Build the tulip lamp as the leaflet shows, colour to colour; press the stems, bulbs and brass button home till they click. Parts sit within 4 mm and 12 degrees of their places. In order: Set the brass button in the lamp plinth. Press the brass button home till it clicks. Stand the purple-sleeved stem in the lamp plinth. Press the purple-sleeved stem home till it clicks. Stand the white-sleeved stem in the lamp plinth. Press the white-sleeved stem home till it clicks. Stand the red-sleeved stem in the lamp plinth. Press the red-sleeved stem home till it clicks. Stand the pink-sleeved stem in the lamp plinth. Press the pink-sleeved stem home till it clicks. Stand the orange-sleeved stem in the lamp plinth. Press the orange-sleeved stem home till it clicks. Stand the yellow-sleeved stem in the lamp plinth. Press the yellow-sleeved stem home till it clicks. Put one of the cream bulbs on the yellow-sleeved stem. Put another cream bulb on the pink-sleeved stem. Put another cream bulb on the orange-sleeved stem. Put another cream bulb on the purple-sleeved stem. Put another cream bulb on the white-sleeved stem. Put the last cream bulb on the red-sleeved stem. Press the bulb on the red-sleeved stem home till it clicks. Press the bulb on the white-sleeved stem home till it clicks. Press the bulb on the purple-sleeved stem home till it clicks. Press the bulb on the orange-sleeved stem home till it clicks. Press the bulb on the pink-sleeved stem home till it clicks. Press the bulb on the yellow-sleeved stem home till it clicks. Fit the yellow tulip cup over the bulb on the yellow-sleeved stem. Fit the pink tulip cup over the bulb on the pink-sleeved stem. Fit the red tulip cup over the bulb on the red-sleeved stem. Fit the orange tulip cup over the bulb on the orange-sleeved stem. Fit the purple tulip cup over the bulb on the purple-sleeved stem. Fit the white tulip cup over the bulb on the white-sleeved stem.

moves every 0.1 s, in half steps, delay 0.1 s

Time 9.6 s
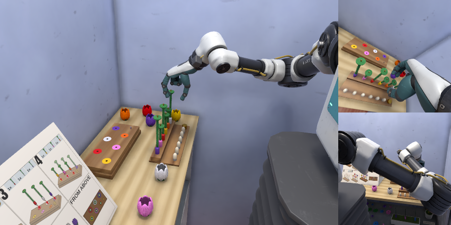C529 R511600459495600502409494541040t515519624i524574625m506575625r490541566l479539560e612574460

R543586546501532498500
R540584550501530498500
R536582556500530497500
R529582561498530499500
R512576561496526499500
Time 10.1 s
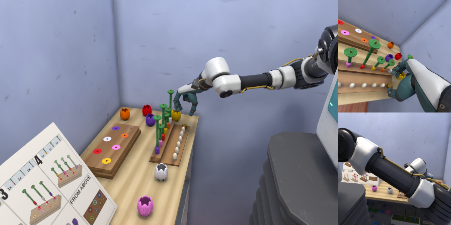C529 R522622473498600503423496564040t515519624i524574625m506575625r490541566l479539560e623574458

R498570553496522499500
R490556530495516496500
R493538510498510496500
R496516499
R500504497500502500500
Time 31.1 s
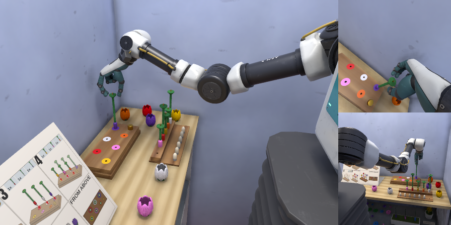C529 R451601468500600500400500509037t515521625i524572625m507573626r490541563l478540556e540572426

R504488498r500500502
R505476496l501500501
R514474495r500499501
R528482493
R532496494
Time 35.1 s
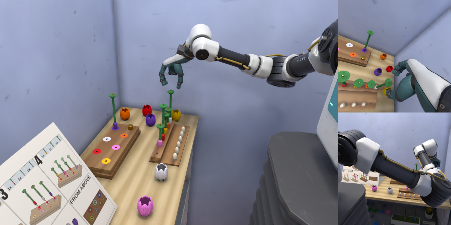C529 R507598485500600500416500555050t515515625i524579625m506579625r490540566l479539559e604574461

hold
hold
hold
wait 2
R496498499
hold
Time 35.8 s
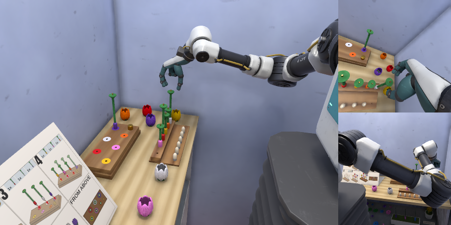C529 R507599485500600500417500556050t515515625i524579625m506579625r490540566l479539559e605574461

hold
hold
R500508497t500505500i500495500m500495500
R500518497
R500522497t500506500i500495500m500495500
R498518499t500505500i500495500m500495500
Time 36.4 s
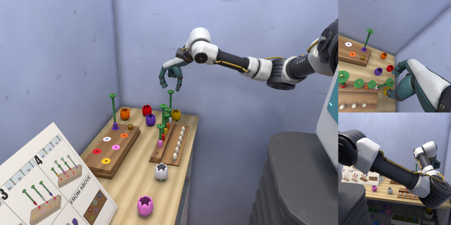C529 R506601485500600500417500556043t515518625i524575626m506576625r490540566l479539559e604576459

R498512499t500505500i500495500m500495500
R500508497t500505500i500495500m500495500
Rt500505500i500495500m500495500
Rt500505500i500495500m500495500
Rt500505500i500495500m500495500
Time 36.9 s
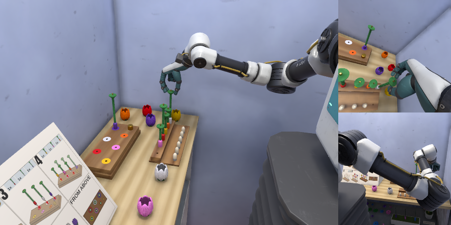C529 R506605486500600500417500556029t515525625i524568626m506568626r490540566l479539559e604579458

Rt500501500i500494500m500497500
Rt500503499i500499499
Rt500506498i500499499m500498499r500500499l500500499
Rr500501498l500500498
R500492497t500506499i500497500m500497499r500500497
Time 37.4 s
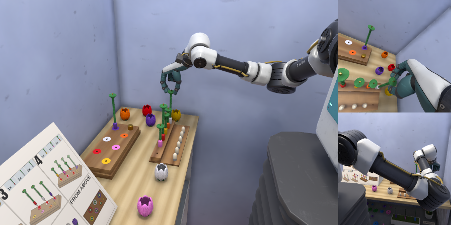C529 R506605486500600500417500556024t515527625i524565625m506565626r490540565l479539559e604578458

R500482497r500501497l500500498
R500472497
R500464497
R496460495
R487458491
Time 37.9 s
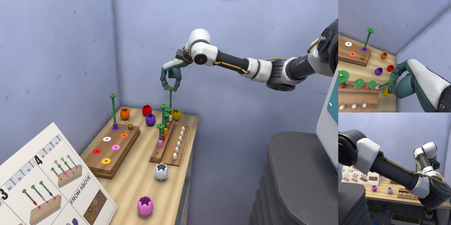C529 R506600485500600500417500556022t515528625i524564626m506565626r490541562l478539556e603576459

R465464480498498499500
R440472466500496500500
R418478452500496500500
R407482441501496498500
R401486435501496498500
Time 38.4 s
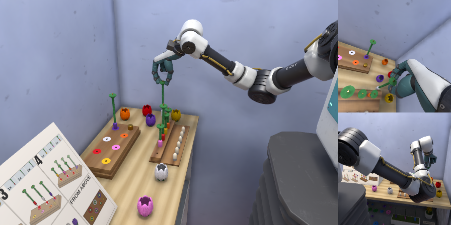C529 R496593480499600500416500554021t515528625i524564626m506565626r490541562l478539556e583586449

R400490434500496500500
R403490436500496500500
R404490434502494501500
R404492434
R401496435502496501500
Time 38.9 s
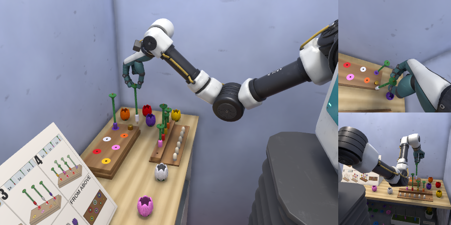C529 R470591464500600499414501551021t515528625i524564626m506564626r490541562l478539556e551587424

R405500437502496501500
R417508444502496501500
R439516458500496500500
R468520476
R488518489
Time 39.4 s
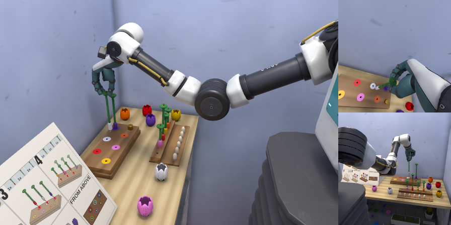C529 R448593449501600500412501547021t515528625i524564626m506564626r490541562l478539556e536577409

hold
hold
Rt501504499i499498499l501501499
hold
hold
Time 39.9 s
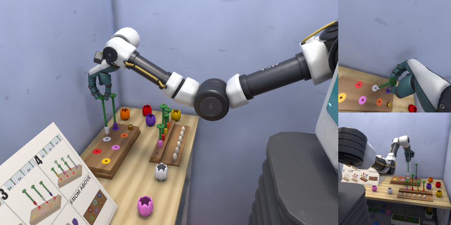C529 R446595448500600500412501547021t515528624i524563626m506564626r490541562l478540556e535577408

hold
hold
R504496498
hold
hold
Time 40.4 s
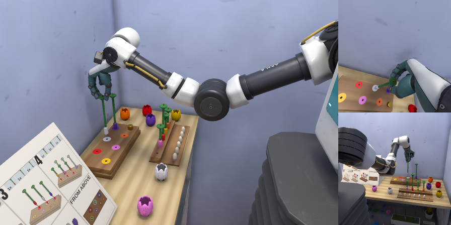C529 R446595448500600500412500547021t516529624i523563625m506564626r490541562l479540556e535577408

hold
R502500501
R499506504
R500510503
R500508500
R502508497
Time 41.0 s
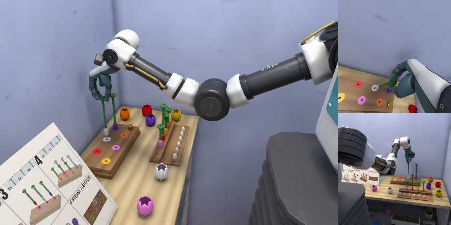C529 R446597449500600500412501547021t516529624i523563625m506564626r490541562l479540556e536577408

R502506497
hold
hold
hold
R501502496502500501500
R502506494
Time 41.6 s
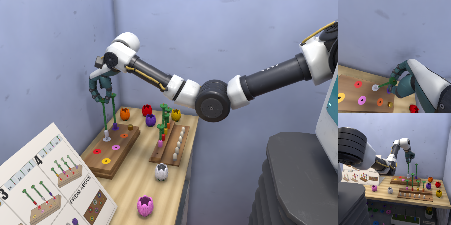C529 R446599449500600500412500547021t516529624i523563625m506564626r490541562l479540556e536578408

R503510492
R502506494
R502504494
R502500497
hold
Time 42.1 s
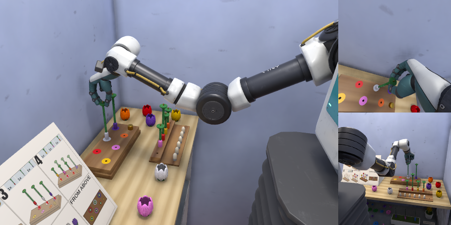C529 R446602448500600500412500547020t516529624i523563625m506564626r490541562l479540556e537579407

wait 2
Rt500502500i500499500
R502494497t499500500i500500501m500500501
Rt500498500i500502500m500502500
Rt500496500i500504500m500505500
Rt500491499i500509499m500510499r500500501l500500501
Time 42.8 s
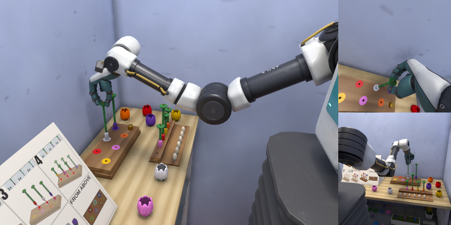C529 R446601448500600500412500547023t515527625i524565626m506565626r490541562l479540556e537580407

Rt500493500i500508500m500508500r500500502l500500502
Rt500496500l500499503
Rm500501500r500500502
R502488497i500501500r500500502
R505476496l500500501
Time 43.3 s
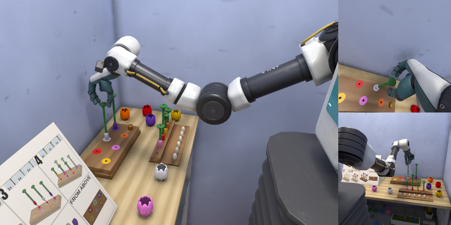C529 R446601448500600500412500547039t515520624i524573625m507574626r490541564l479539558e537579407

R513472492r500499501
R525482486r500499501
R527496483
R519504487
R510512493
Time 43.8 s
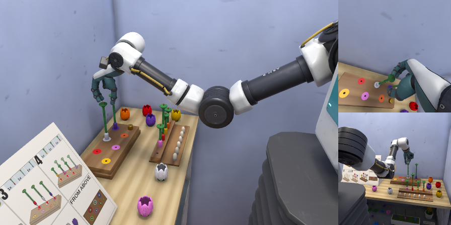C529 R450598446500600500412500547039t515520624i524574625m507574625r490540566l478539559e539582407

R506520495
R504526495
R506536495
R506548495498498496500
R508560496
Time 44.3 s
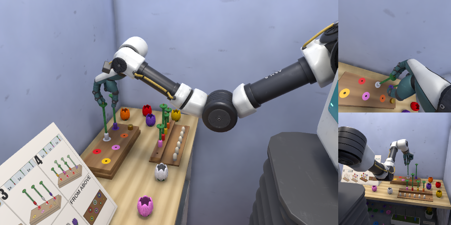C529 R451600446497600502412496547038t515520624i524573625m506573624r490540566l478539559e541585406

R506550495m500502501
R505528496m500502502
R501506498i500501502
R498486499m500501502
R500478497
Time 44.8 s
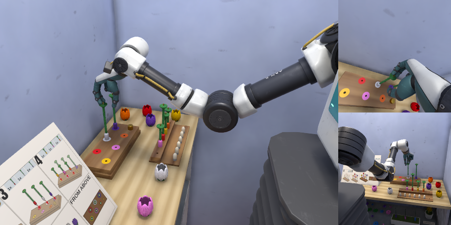C529 R451600446497600501411497546039t515520624i523574626m506574625r490540566l478539559e541585406

R501478496
Ri500499499m500499499
hold
hold
R501486498t500495500i500506500m500505500
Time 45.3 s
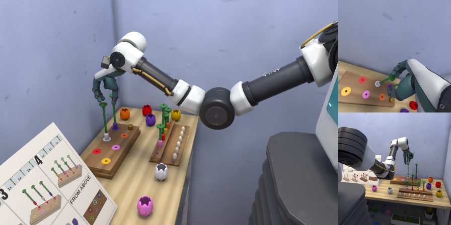C529 R451598446500600500411500546039t515520624i523573625m506574625r490540566l478539559e539583406

R503474500
R508466499
R520470500500496500500i500501500
R545478503499494502500
R570488509499492502500
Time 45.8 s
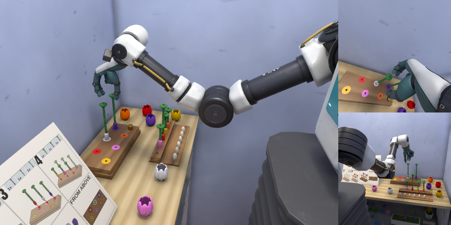C529 R454592446500600500411500545049t515515624i523579625m506579625r490540566l478539559e539582407

R589496514500492500500
R599500513500492500500
R605504513500494500500
R605506513500494500500
R605510513500492497500
